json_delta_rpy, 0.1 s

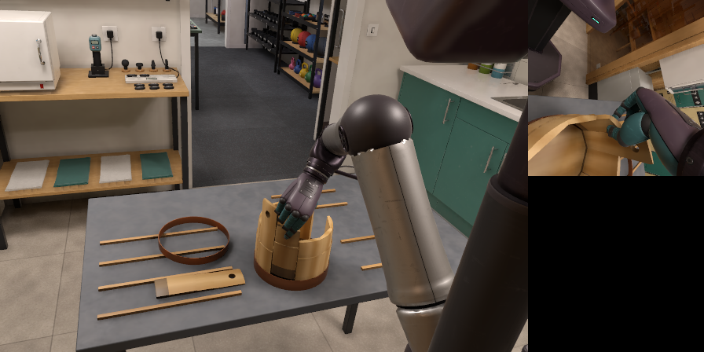R 504 61 168, 22 27 -93, -80 61 -1, 2, tips 16 33 124, 16 56 125, 7 45 65, -10 42 58, -22 41 53. Base. Camera -221 394 729, 83 -30 -47, -30 -95 7

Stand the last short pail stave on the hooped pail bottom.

{"arm": {"position": {"x": -0.8, "y": 0.8, "z": -0.8}, "grip": 0.00, "thumb": {"thumb_x": -1.1, "thumb_y": -0.6, "thumb_z": 0.0}}}
